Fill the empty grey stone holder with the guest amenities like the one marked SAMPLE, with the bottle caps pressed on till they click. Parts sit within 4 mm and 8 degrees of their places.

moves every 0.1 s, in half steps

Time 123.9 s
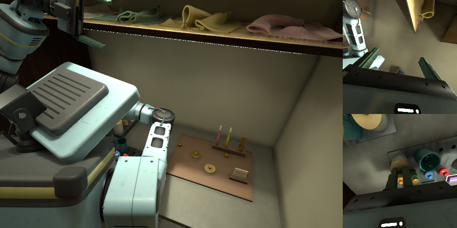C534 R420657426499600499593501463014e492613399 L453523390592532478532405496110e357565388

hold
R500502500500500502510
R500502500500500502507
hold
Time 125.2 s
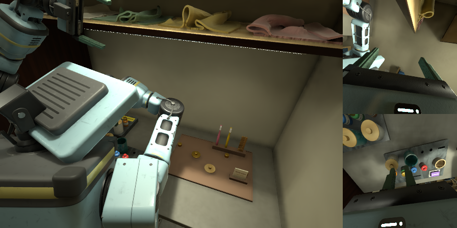C534 R433637426499600499593501463024e502598397 L453523390592532478532405496110e357565388

R607464501e589472465
R609474501e585490463
R610480499e582486458
R613486501e580482452
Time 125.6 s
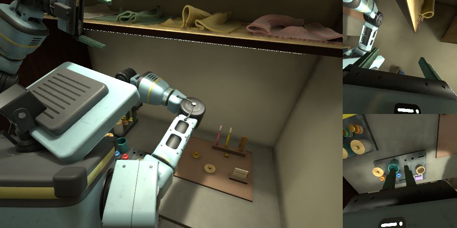C534 R456630427499600500593501464024e521594388 L453523390592532478532405496110e357565388

R613490501e575492450
R611494501e569504451
R611498501e563510449
R613498501
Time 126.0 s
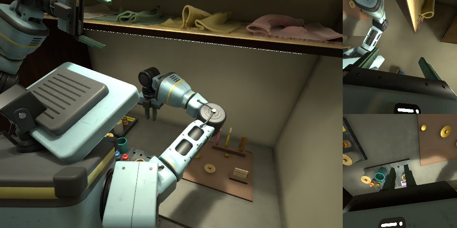C534 R480629427499600500593501464024e536594377 L453523390592532478532405496110e357565388

R612498499
R613500501
R611500501
R613500501e537506452
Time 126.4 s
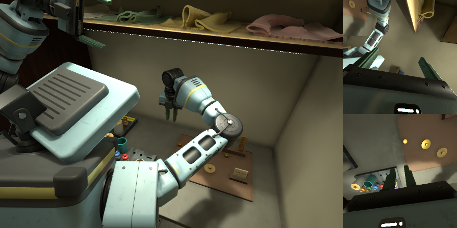C534 R501629427499600500593501464024e547597367 L453523390592532478532405496110e357565388

R611500501e532504455
R611500501e526506459
R613504501e523508466
R613502501e519506468
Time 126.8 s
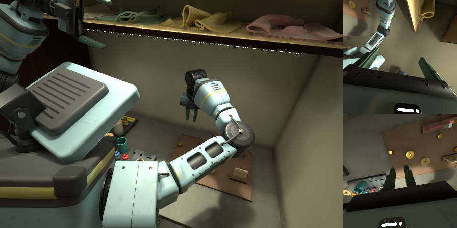C534 R529629427499600500593501464024e553598358 L453523390592532478532405496110e357565388

R612502499e514504475
R613504501
R611506501
R611508501
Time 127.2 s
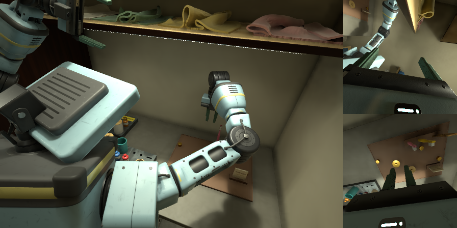C534 R553630427499600500593501464024e555599354 L453523390592532478532405496110e357565388

R611512501502498498500
R607518501
R587522501
R557526502
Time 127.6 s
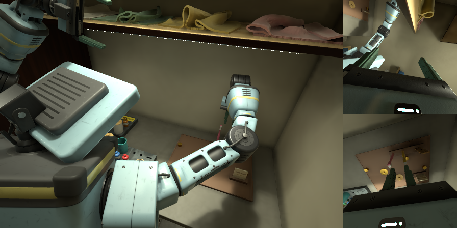C534 R575633427499600501593501464024e554600355 L453523390592532478532405496110e357565388

R526520503
R508510501
hold
hold
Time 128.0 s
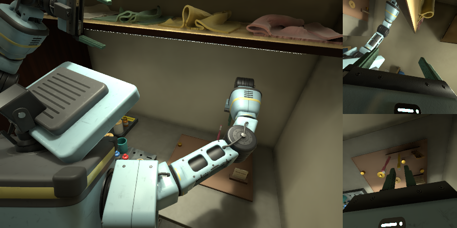C534 R578636427499600501593501464024e554600356 L453523390592532478532405496110e357565388

hold
R498508502
R496518504
R496536502e506504495
